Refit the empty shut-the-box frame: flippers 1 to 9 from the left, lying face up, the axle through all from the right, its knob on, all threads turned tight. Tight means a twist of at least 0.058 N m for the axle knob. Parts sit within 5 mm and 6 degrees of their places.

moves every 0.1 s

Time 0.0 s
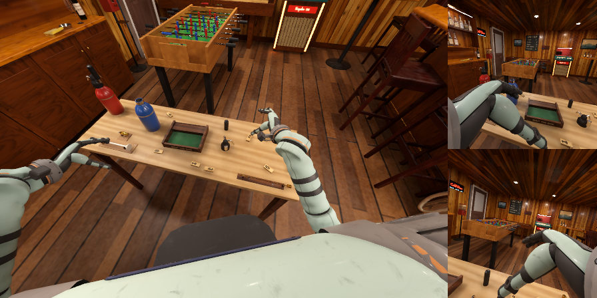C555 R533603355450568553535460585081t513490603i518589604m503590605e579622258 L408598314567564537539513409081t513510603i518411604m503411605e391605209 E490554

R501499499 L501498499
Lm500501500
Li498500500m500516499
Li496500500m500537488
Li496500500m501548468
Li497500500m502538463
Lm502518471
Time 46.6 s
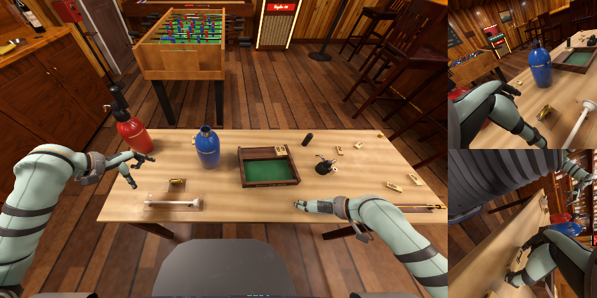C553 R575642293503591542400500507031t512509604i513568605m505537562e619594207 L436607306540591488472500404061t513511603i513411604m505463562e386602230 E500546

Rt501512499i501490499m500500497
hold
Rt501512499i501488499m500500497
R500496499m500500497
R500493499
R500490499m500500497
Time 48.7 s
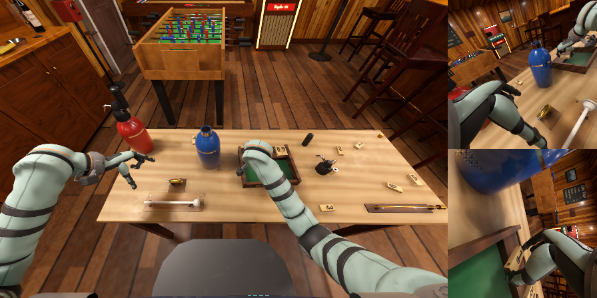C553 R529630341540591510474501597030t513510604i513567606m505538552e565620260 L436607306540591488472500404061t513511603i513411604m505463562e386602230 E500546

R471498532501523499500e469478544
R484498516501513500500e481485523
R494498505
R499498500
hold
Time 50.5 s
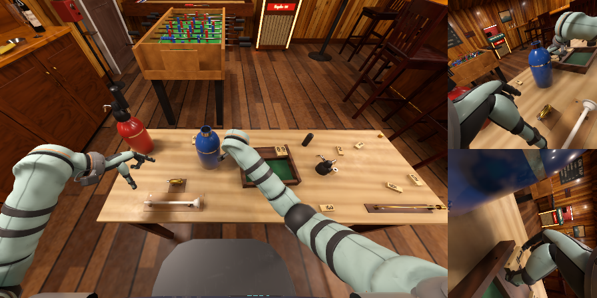C553 R523631348542591503492500600030t513510604i513567606m505538552e556613272 L436607306540591488472500404061t513511603i513411604m505463562e386602229 E500546

R502506499
R501505499
R501503499500501501500
R500501499
R498500499t500509499i500491499
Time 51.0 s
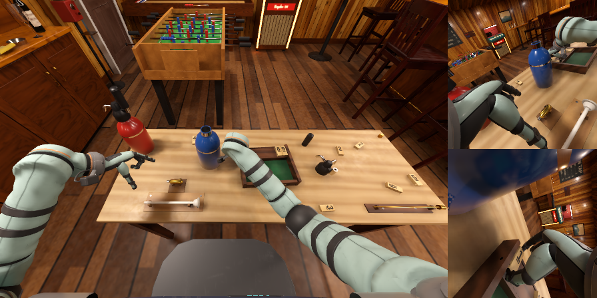C553 R523634348541591503494499600030t513510604i513567606m505538552e556614272 L436607306540591488472500404061t513511603i513411604m505463562e386602229 E500546

R498500499t500503500i500497500
Rt500499500i500501500
R501499498t500499500i500501500
Rt500498500i500502500
R501499497t500498500i500502500
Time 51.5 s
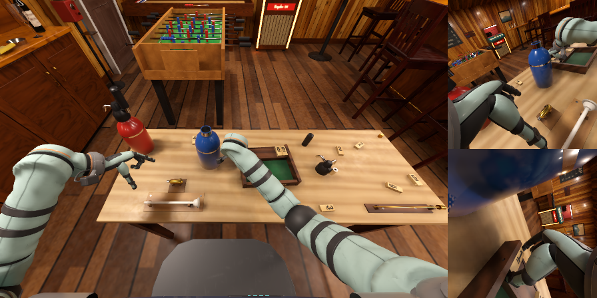C553 R522634348541591503494499600033t512508604i512569606m505538552e556614272 L436607306540591488472500404061t513511603i513411604m505463562e386602229 E500546

R501499497t501496500i501504500
R501499497m500500501
R501499496i500503500m500499503
Rt500499500m500499506
R501498498m500499506
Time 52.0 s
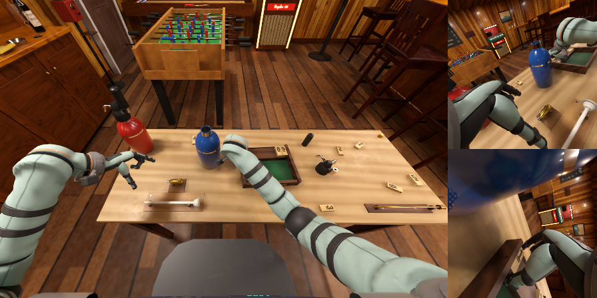C553 R522635346541591503494499600039t513504604i513574606m505537555e556614271 L436607306540591488472500404061t513511603i513411604m505463562e386602230 E500546

R501498498
Rt500501500
Ri500499500m500500501
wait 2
R501497501
R501495503500499499500
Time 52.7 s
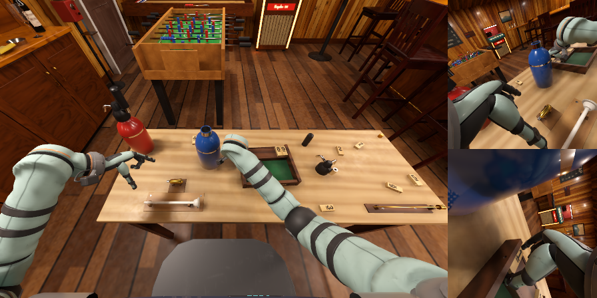C553 R522634346541591503494499600038t513505604i513574606m505537559e556614271 L436607306540591488472500404061t513511603i513411604m505463562e386602230 E500546

R501489502m500500501
R501484500t500497500i500503500m500500502
R500485499
R500487499m500500502
R502482499
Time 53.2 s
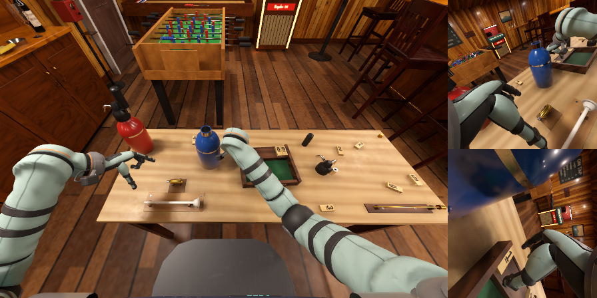C553 R522627347542591503493500600042t513502604i513576606m505537562e553613272 L436607306540591488472500404061t513511603i513411604m505463562e386602229 E500546

R504476499500500501500e497496506
R512475500500501503500e507495509
R524479501500502505500e520496510
R539487502500503508500e539496507
R553494503499503510500e550497501
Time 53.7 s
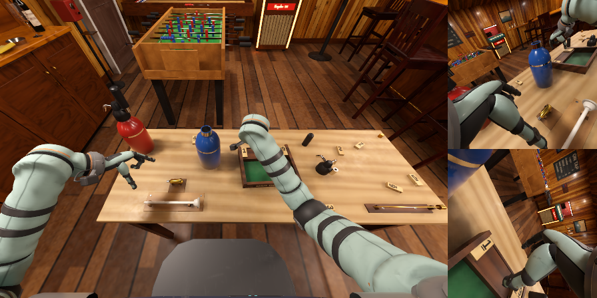C553 R535617348533594502496499600042t513502604i513576606m505537562e562611275 L436607306540591488472500404061t513511603i513411604m505463562e386602229 E500546

R562497503499503512500e549499492
R565499503500504513500e546500486
R566498503500504514500e543498484
R567498503500504514500e540496484
R567499503501505513500e537493484
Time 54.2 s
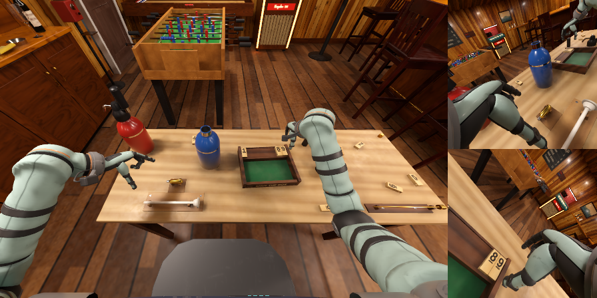C553 R570617351507600500503500600042t513502604i513576606m505537562e587610269 L436607306540591488472500404061t513511603i513411604m505463562e386602229 E500546

R566499503501505513500e533492485
R566498503501504513500e529490488
R566499503501504513500e525489491
R566499503502504513500e522487495
R566500503502504513500e519485500
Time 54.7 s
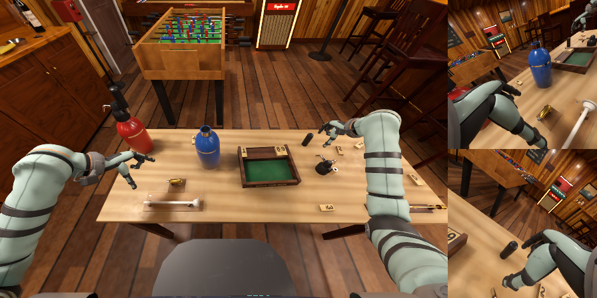C553 R606617353481598502511500599042t513502604i513576606m505537562e603604263 L436607306540591488472500404061t513511603i513411604m505463562e386602229 E500546

R565505503502504513500e515484505
R563511503502504512500
R556520503502504511500
R547527502502504509500
R530528501501503505500
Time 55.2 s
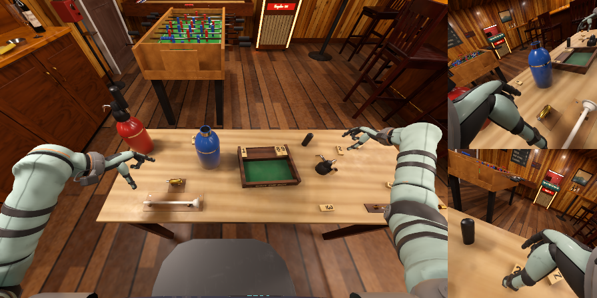C553 R635626356461592507517500599042t513502604i513576606m505537562e610593269 L436607306540591488472500404061t513511603i513411604m505463562e386602229 E500546

R515525500500501502500
R505517499
R500508499
R499502499
hold
hold
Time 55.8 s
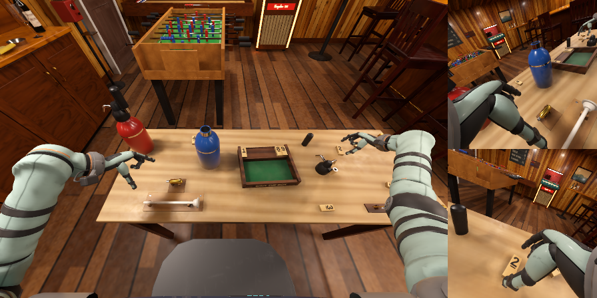C553 R639634356459591507518500598042t513502604i513576606m505537562e610590272 L436607306540591488472500404061t513511603i513411604m505463562e386602229 E500546

hold
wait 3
R498498499
R497498499
hold
hold
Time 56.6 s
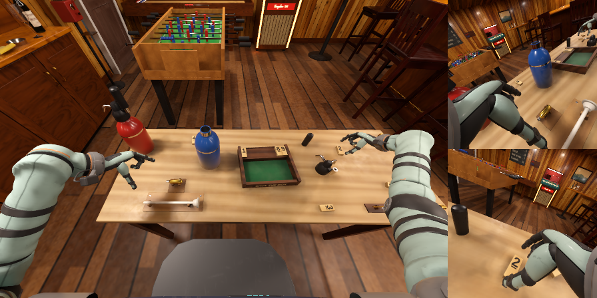C553 R638634356459591507518500598042t513502604i513576606m505537562e610591272 L436607306540591488472500404061t513511603i513411604m505463562e386602229 E500546

R499502499
R499506499
R499510499
R499512499
R499511499501501500500
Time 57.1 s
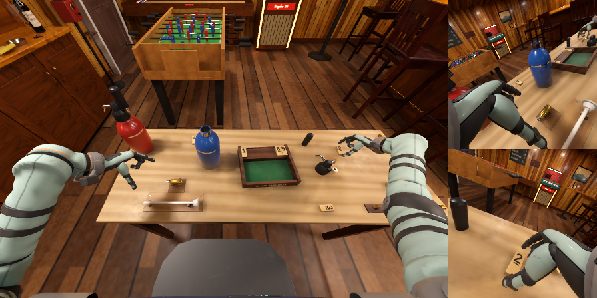C553 R638639356459591507518500598042t513502604i513576606m505537562e609591273 L436607306540591488472500404061t513511603i513411604m505463562e386602229 E500546

R498508499t500503500i500499500
R499503499500500500500t500505500i500496500
R500499500
R500498501t500504500i500496500
Rt500504500i500496500
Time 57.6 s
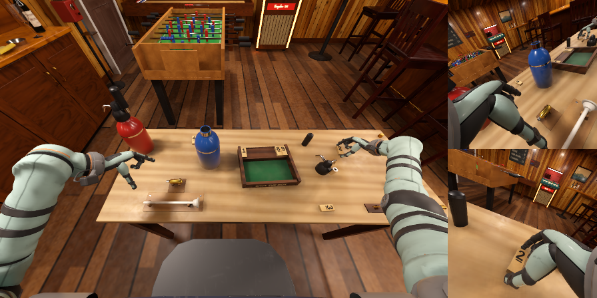C553 R638642356459591508518500598036t513507604i513573606m505537562e608590274 L436607306540591488472500404061t513511603i513411604m505463562e386602229 E500546

R500498500i500496500
Rt500503500i500496500
R499498499t500504500i500496500
Rt500502500i500498500
Rt500506500i500494500m500500499
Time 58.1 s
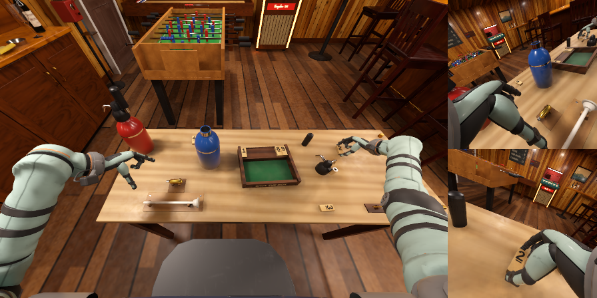C553 R638642357459591508518500598031t513509605i513569606m505537562e608589275 L436607306540591488472500404061t513511603i513411604m505463562e386602229 E500546

Rt501510499i501490499m500500497
Rt501511499
R499496499t501512499i501489499m500500497
R499493499i501488499m500500497
R500489499
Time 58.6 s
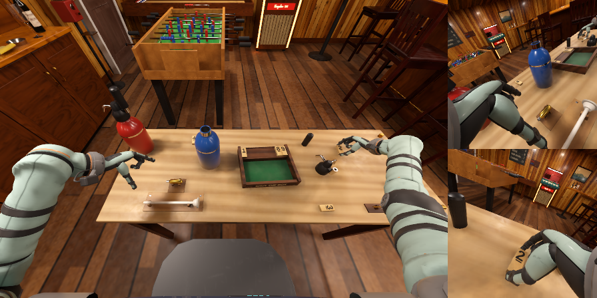C553 R638641357459591508518500598030t513511605i513568605m505537558e609590274 L436607306540591488472500404061t513511603i513411604m505463562e386602229 E500546

R500486499m500500497
R499487498
R499488498
R499479499m500500498
R497467499
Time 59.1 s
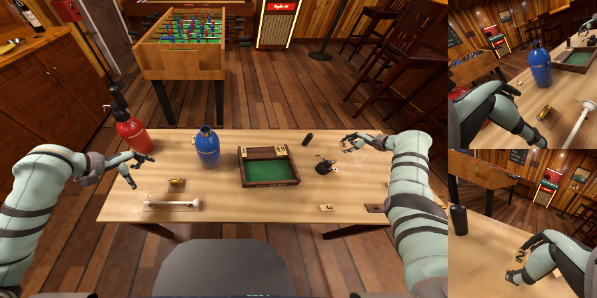C553 R638633357459591508518500598030t513510605i513568606m505537555e610591272 L436607306540591488472500404061t513511603i513411604m505463562e386602229 E500546

R488457498500499500500
R476452497500498500500m500501498
R459457497500497501500
R445468496500496501500e491517492
R437481495500495501500e486520493
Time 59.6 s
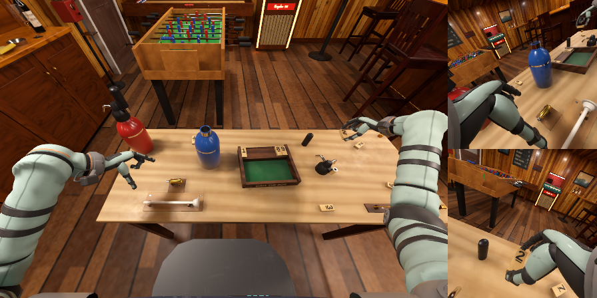C553 R621612355459591506515500599030t513510605i513568606m505538553e609596266 L436607306540591488472500404061t513511603i513411604m505463562e386602230 E500546

R433490495500495501500e484519494
R432496495500495501500e482518496
R432498495500495501500e481516499
R432499495500495501500e480514501
R432499495500495501500e478513504
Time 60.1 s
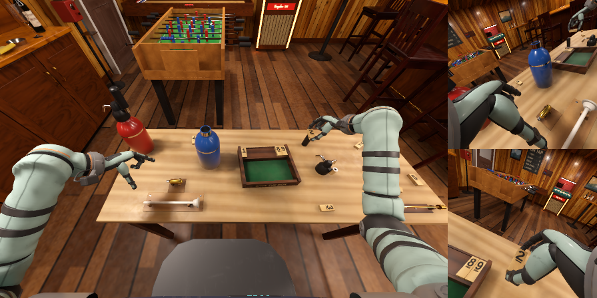C553 R588610353459591503507500600030t513510605i513568606m505538553e600606264 L436607306540591488472500404061t513511603i513411604m505463562e386602230 E500546

R432499495500495501500e476511507
R433500496500495501500e474510508
R433506496500495501500e470511507
R434515495500495501500e467513503
R439524495500495501500e467513498
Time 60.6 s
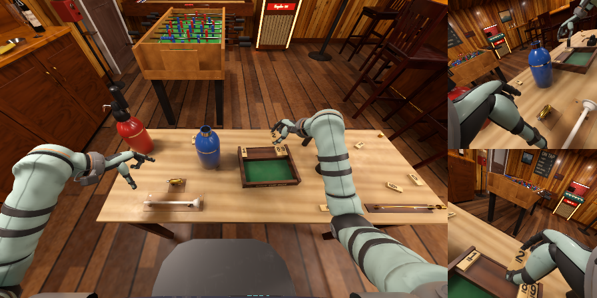C553 R547613350459591499498500600030t513510605i513568606m505538553e584613267 L436607306540591488472500404061t513511603i513411604m505463562e386602229 E500546

R448531495500496500500
R464531496500497500500
R480527498
R492518499
R499508499
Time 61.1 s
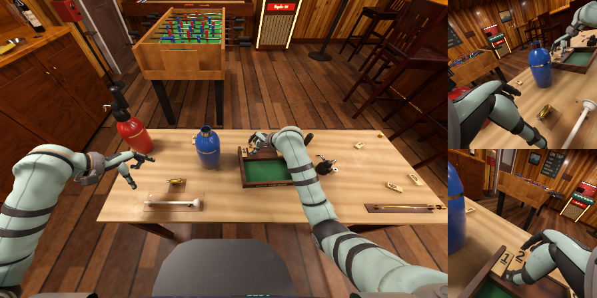C553 R529628348459591497493500600030t513510605i513568606m505538553e574617263 L436607306540591488472500404061t513511603i513411604m505463562e386602230 E500546

R501502499
hold
hold
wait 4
R502499499
R503499499
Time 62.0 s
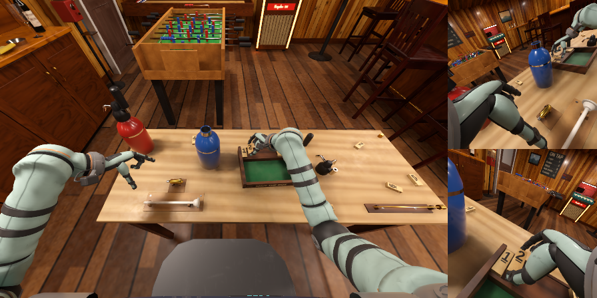C553 R529630348459591497493500600030t513510605i513568606m505538553e574618262 L436607306540591488472500404061t513511603i513411604m505463562e386602229 E500546

hold
hold
hold
R500501499
R500503499
R500505499
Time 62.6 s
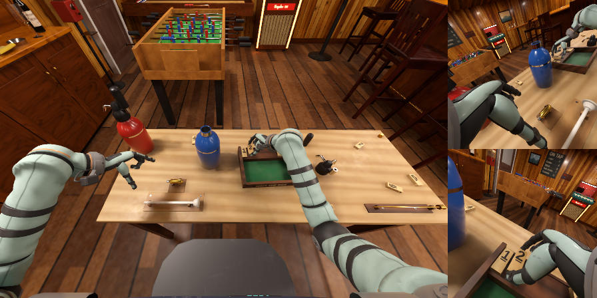C553 R529631348459591497493500600030t513510605i513568606m505538553e575618262 L436607306540591488472500404061t513511603i513411604m505463562e386602229 E500546

R500507499
R500506499501500501500
R500504498
R499502498
R497500499t500509499i500492499
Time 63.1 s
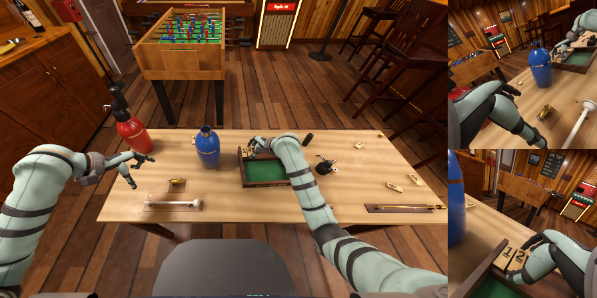C553 R529634348458591498493499600030t513510605i513568606m505538553e574619260 L436607306540591488472500404061t513511603i513411604m505463562e386602230 E500546

R497499499t500503500i500497500
R499499499t500499500i500501500
R501499499t500498500i500501500
R501499498t500498500i500502500
R501499497t500498500i500502500
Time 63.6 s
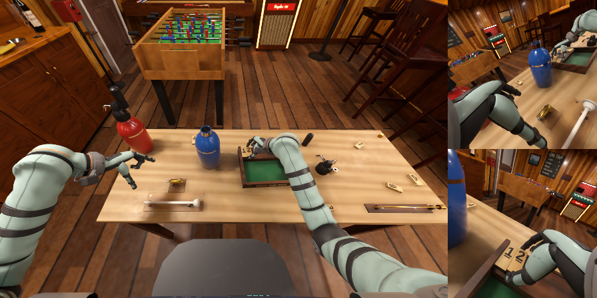C553 R528635348458591498493499600033t513508605i513570606m505538553e574619260 L436607306540591488472500404061t513511603i513411604m505463562e386602230 E500546

R501499497t500496500i500504500
R501499497t500497500i500503500m500500501
R501499497m500499504
R501498497m500498506
R501498497m500499506
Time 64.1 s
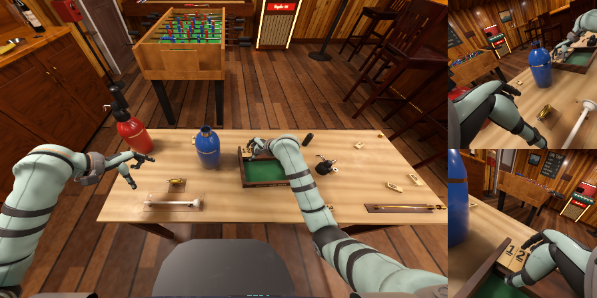C553 R528635347458591498493499600037t513505605i512574606m505537556e574619259 L436607306540591488472500404061t513511603i513411604m505463562e386602230 E500546

Rm500500505
hold
Rm500500502
hold
Ri500499500
R500498501
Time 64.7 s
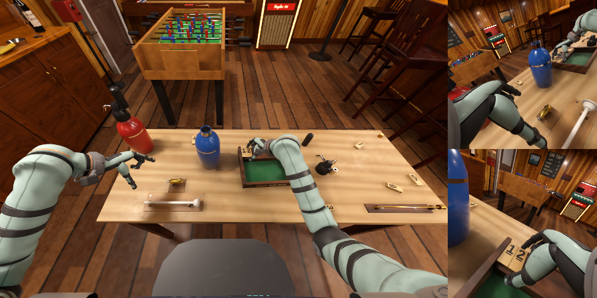C553 R528635347458591498493499600038t513505605i512574606m505536561e574619259 L436607306540591488472500404061t513511603i513411604m505463562e386602230 E500546

R500495503499499499500
R500488502
R501483500t500497500i500503500m500500501
R501485499
R500489499
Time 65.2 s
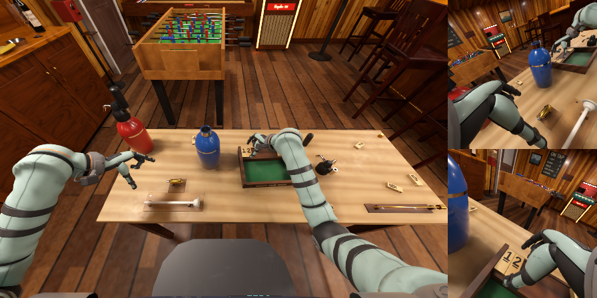C553 R528629347459591497492500600041t513503605i512576606m505536562e574618262 L436607306540591488472500404061t513511603i513411604m505463562e386602230 E500546

R500487499501502500500
R502484498501506500500
R508487497500518500500e495503496
R516493495499529500500e498505490
R534497490500536500500e506506484
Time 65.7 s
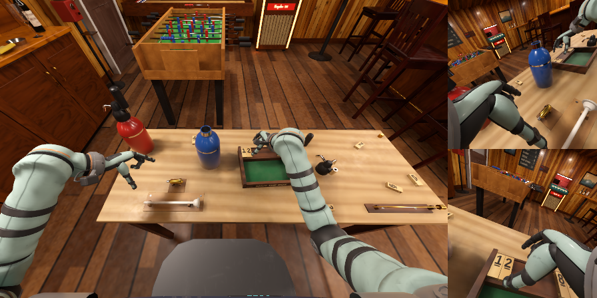C553 R532624347459591507518500598042t513502605i512576606m505536562e573619261 L436607306540591488472500404061t513511603i513411604m505463562e386602229 E500546

R552498486500541500500e505508478
R561499482500542500500e505507477
R564500477500542500500e500507477
R561500471500542500500e500506479
R555500466499542499500e499505482
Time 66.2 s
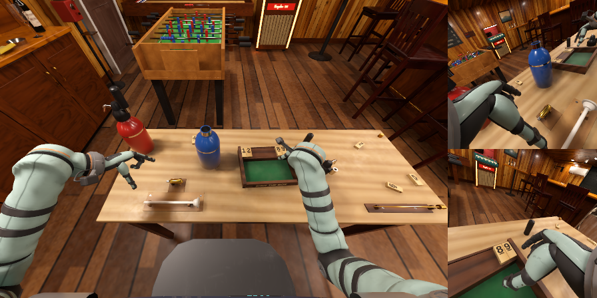C553 R564623337475590535583501556042t513502605i512576606m505536562e575623248 L436607306540591488472500404061t513511603i513411604m505463562e386602230 E500546

R549500459499540499500e498504481
R543500452499535499500e496505475
R537500446499523499500e499505463
R533501440499512499500e507501448
R529507437e513495433
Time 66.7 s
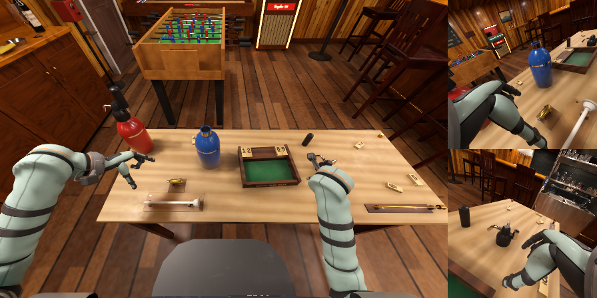C553 R589624307497591542600500506042t513502605i512576606m505536562e577625229 L436607306540591488472500404061t513511603i513411604m505463562e386602230 E500546

R523514439e519486425
R516520453e521481437
R509521471e518481457
R504516487e511488478
R502508496e505495492
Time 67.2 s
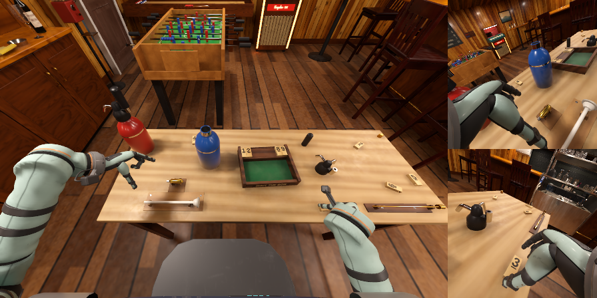C553 R595634290498591542600500506042t513502605i512576606m505536562e586616200 L436607306540591488472500404061t513511603i513411604m505463562e386602230 E500546

R500503499
hold
hold
hold
hold
R501503499
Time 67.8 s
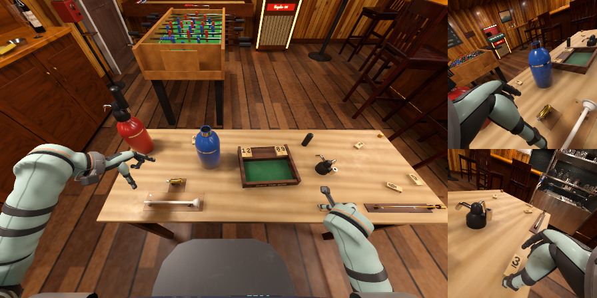C553 R595635290497591541600500506042t513502605i512576606m505536562e587616200 L436607306540591488472500404061t513511603i513411604m505463562e386602230 E500546

R501507499
R501510500501501500500
R501512500
R500511499
R500508499t500502500i500498500e505498499
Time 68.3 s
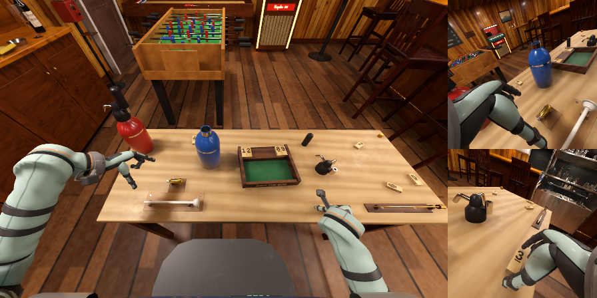C553 R595641290498591542600500505042t513502605i512576606m505536562e588615198 L436607306540591488472500404061t513511603i513411604m505463562e386602230 E500546

R501504499t500504500i500496500e505498500
R502500500
R502498500t500504500i500496500
R502499499t500503500i500496500
Rt500503500i500496500
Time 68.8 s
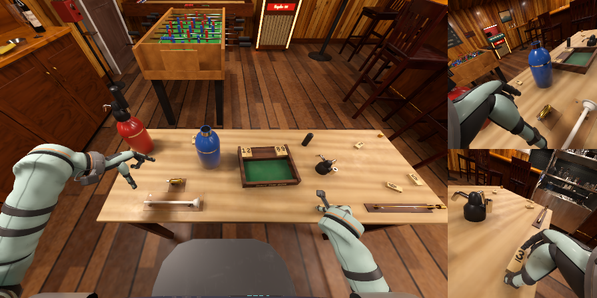C553 R596642290498591542600500505034t513507605i513571606m505536562e589614198 L436607306540591488472500404061t513511603i513411604m505463562e386602230 E500546

Rt500503500i500496500
Rt500503500i500496500
Rt500499500i500499500
Rt500503500i500497500
Rt501508499i501493499m500500498
R501498499t501512499i501489499m500500497
R501496499
R500493500t500512499i501488499m500500497
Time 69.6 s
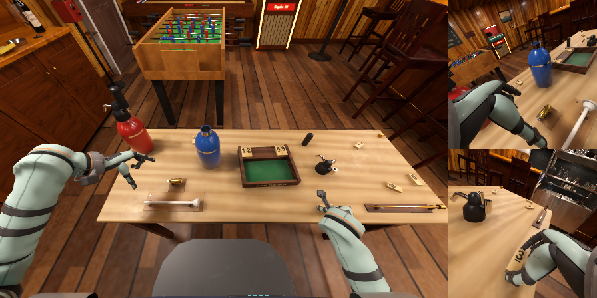C553 R596641290498591542600500505030t513509604i513567605m505536560e589614198 L436607306540591488472500404061t513511603i513411604m505463562e386602230 E500546

R500490500m500500497
R500488499
R500490499t501512499m500500497
R500491499
R501486500e497503505
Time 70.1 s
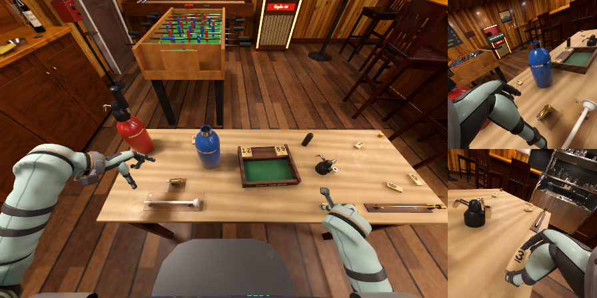C553 R596636290498591542600500505030t512509604i513567605m505536556e587616199 L436607306540591488472500404061t513511603i513411604m505463562e386602230 E500546

R503477503m500500498e496506512
R515465517e495513534
R527454533e497518560
R528448543500498500500e497515581
R519445547500493500500m500501499e496506589
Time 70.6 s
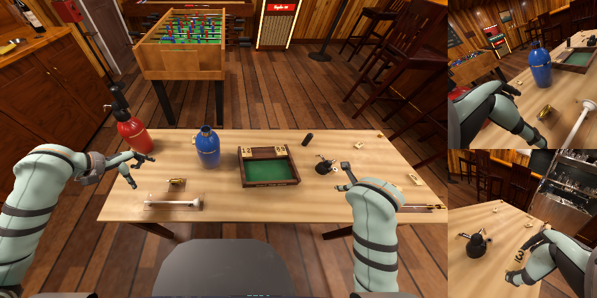C553 R605616303496591542600501507030t513509604i513567606m505536554e585622224 L436607306540591488472500404061t513511603i513411604m505463562e386602230 E500546

R496448542500480499500e497497577
R473454534501469499500e494492560
R457465524501464499500e488493543
R451476518501464500500e486494530
R460490514501473500500
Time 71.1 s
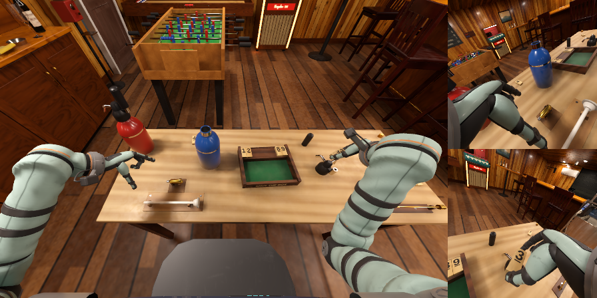C553 R589595320476591534581500558030t513509604i513567606m505537553e579620255 L436607306540591488472500404061t513511603i513411604m505463562e386602230 E500546

R470501514500482500500
R463513521500479501500
R450524529500472501500
R444535533500469501500
R442544534500468501500
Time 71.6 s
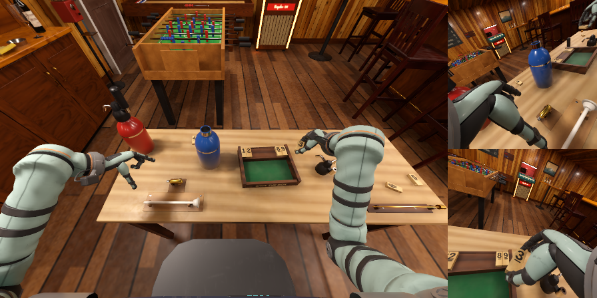C553 R564605333463591518546500589030t513509604i513567606m505537553e582619255 L436607306540591488472500404061t513511603i513411604m505463562e386602230 E500546

R442548533501468501500
R444547532501469501500
R453540527501475501500
R466530519501482501500
R482518510501490501500
